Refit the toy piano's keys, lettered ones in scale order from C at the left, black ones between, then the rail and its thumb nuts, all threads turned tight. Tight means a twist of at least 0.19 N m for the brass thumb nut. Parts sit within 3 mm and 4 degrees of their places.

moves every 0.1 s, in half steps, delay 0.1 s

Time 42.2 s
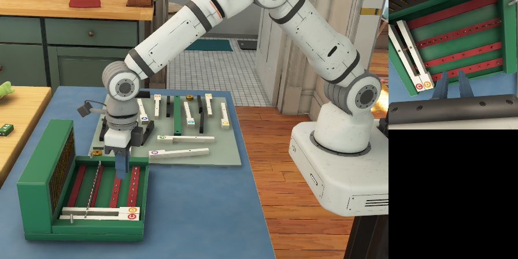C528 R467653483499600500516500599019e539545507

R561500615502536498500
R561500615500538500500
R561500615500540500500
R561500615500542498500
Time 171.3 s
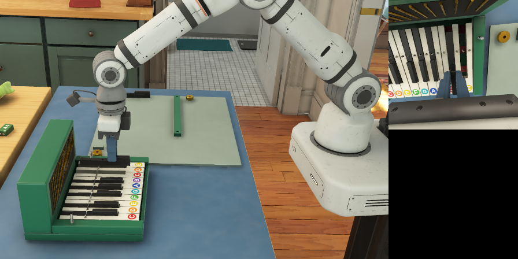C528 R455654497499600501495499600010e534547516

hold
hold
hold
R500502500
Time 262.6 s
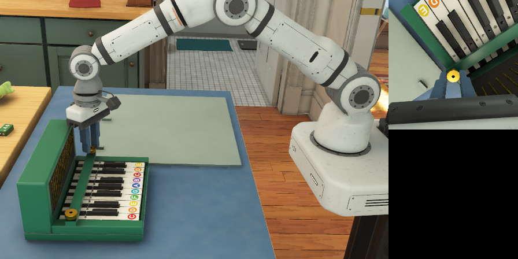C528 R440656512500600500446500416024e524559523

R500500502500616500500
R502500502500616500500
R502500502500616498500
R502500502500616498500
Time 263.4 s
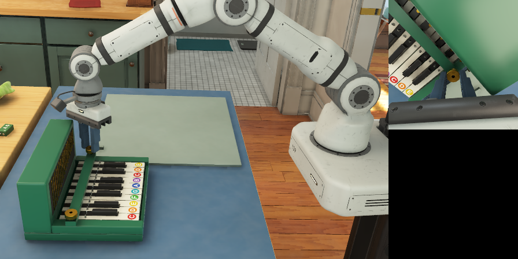C528 R440656512499600500422499562024e524559523

R504500502500616498500
R504500500498616498500
R504500500498616498500
R504500500498616498500
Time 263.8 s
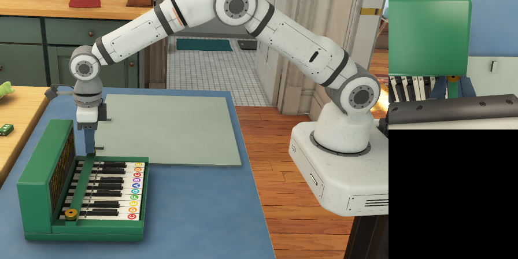C528 R440656512499600501495499600024e524559523

R504500500498616498500
R504500500498616498500
R504500498498616498500
R504500498498618498500
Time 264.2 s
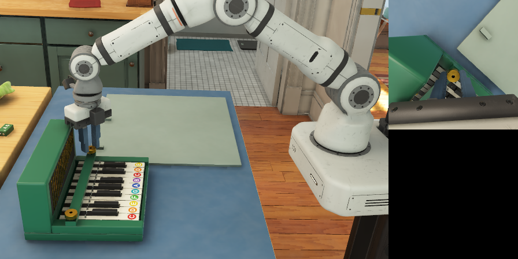C528 R440656512499600501572500570024e524559523

R504500498498618498500
R504500498498616498500
R502500498498616498500
R502500498500616498500
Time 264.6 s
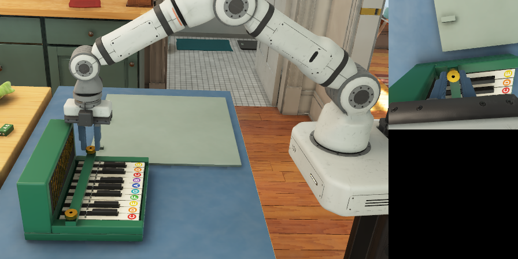C528 R440656512500600500600500492024e524559523

R502500498500616498500
R502500498500616498500
R502500498500610498500
R500500498498570500500
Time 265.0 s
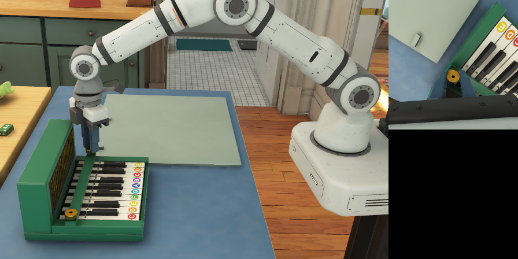C528 R440656512500600500560500420024e524559523

R500500500498526500500
hold
hold
R500500500500500500510
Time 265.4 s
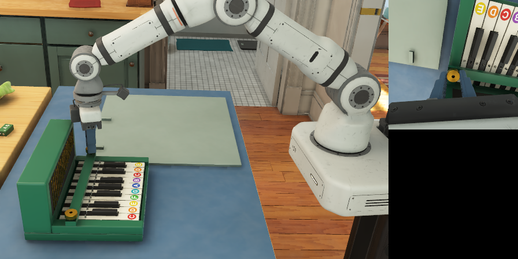C528 R440656512500600500532500405024e524559523

hold
hold
hold
R500500500498474500500
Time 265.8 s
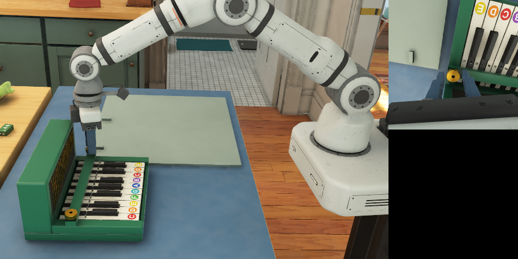C528 R440656512500600500532500405034e524559523

R500500500500430500500
R502500500500398500500
R502498500500386500500
R500498500500384500500
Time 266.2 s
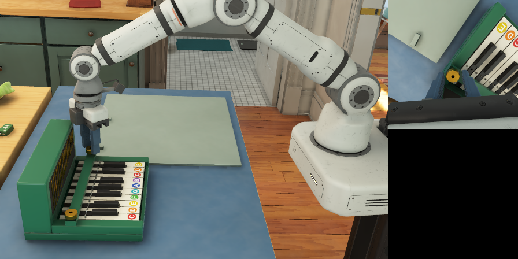C528 R440656512500600500576500435034e524559523

R500498500500384502500
R500500500500384502500
R500500500500384500500
R500500500500384500500
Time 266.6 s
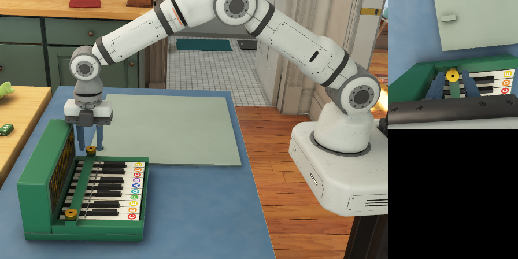C528 R440656512500600500599500514034e524559523

R500500500500384500500
R502498500500384500500
R502498500500384500500
R500500500498384500500
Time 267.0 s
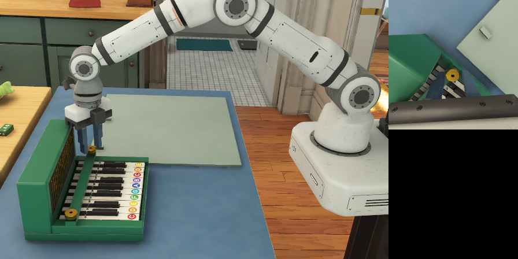C528 R440656512500600500563500577034e524559523

R500500500498384500500
R500500500500384502500
R500500500500384502500
R500498500500386502500
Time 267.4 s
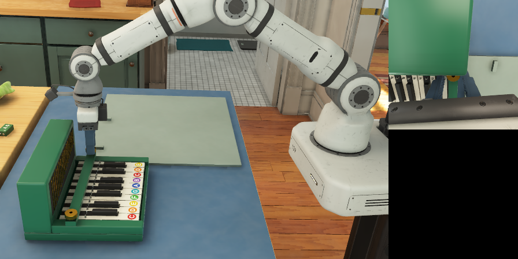C528 R440656512500600500474500596034e524559523

R500500502500386500500
R500500500500384502500
R500500500500384502500
R500498500500384502500
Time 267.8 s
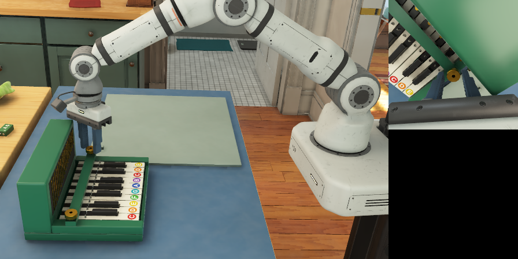C528 R440656512500600500416500554034e524559523

R502498500500384500500
R502500500500384500500
R500500500500384502500
R500500500500384502500
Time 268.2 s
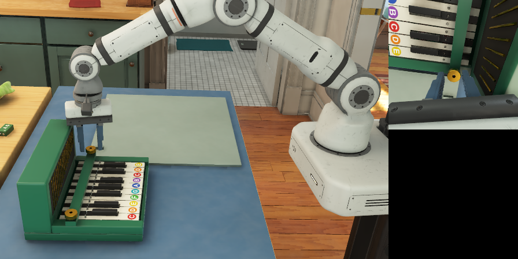C528 R440656512500600500407500462034e524559523

R500498500500384502500
R500498500500410502500
R500498500500456500500
R500500500500488500500
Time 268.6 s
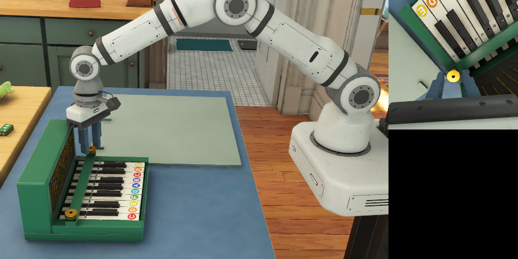C528 R440656512500600500454500411034e524559523

hold
hold
R502498500500500500466
hold
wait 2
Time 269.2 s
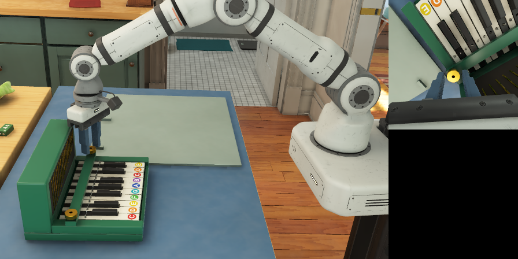C528 R440656512500600500456500410034e524559523

hold
hold
R500500502500526500500
R500500502500570500500
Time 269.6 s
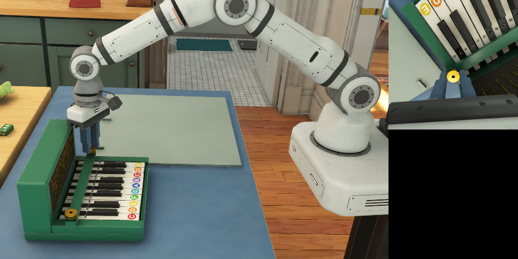C528 R440656512500600500456500410024e524559523

R500500502500604498500
R500500502500616498500
R500500502500616498500
R502500502500616498500
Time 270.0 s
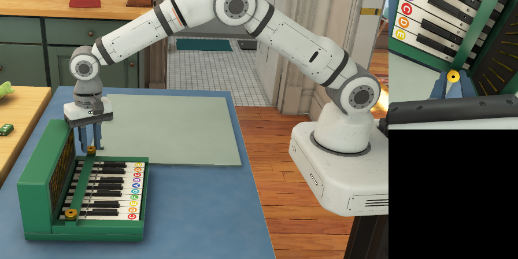C528 R440656512500600500411500455024e524559523

R502500502500616498500
R502500502502616498500
R502500502502616498500
R504500502500616498500
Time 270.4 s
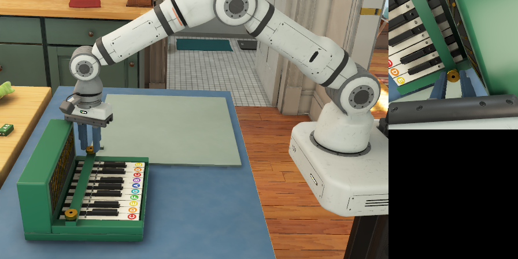C528 R440656512499600500407499537024e524559523

R504500502500616498500
R504500502500616496500
R504500502498616496500
R504500500498616498500
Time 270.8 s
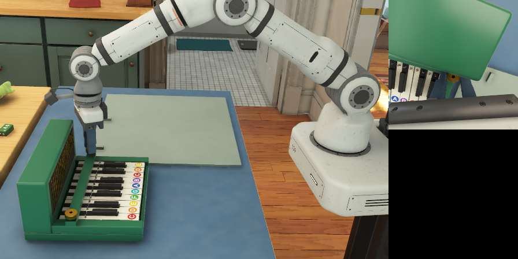C528 R439656512499600501456499590024e524559523

R506500500500616498500
R504500500500616498500
R504500500498616498500
R504500498498616498500
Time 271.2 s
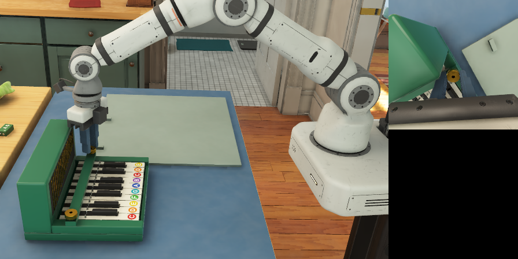C528 R439656512499600501538500593024e524559523

R504500498498616498500
R504500498500616498500
R504500498500616498500
R504500498498616498500
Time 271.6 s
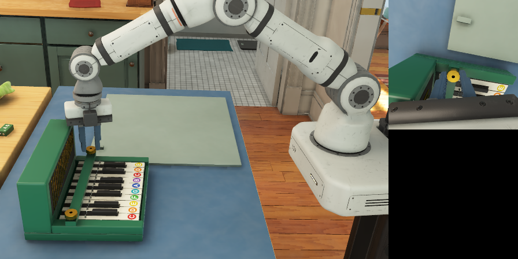C528 R440656512500600500597500523024e524559523

R502500498498616498500
R502500498500616498500
R502500498500616498500
R500500498500616498500
